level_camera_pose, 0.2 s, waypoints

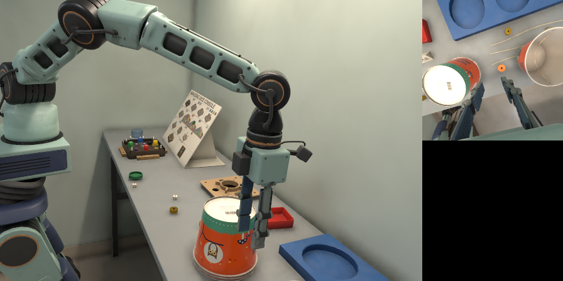R 106 362 562, -1 100 1, 37 1 -93, 49. Base. Camera 543, 2 31 95, 100 -7 0
R527591390499600501537501407049 B500500500

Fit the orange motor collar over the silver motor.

R530599382500600500542500409049
